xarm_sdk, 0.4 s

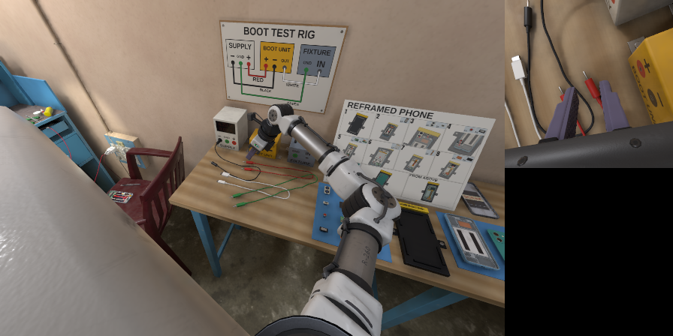R 727 427 56, -9 46 -88, 99 17 -1, 26. Base. Camera 236 50 553, 59 44 -68, 60 -80 0
arm.set_servo_cartesian([727.4, 426.9, 56.3, -179.5, -28.1, 99.6])
arm.set_gripper_position(202)
base.move(0.0, 0.0, 0.0)

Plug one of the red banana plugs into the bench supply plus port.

arm.set_servo_cartesian([729.7, 431.6, 28.2, -179.3, -27.4, 100.8])
base.move(0.1, 0.0, 0.0)
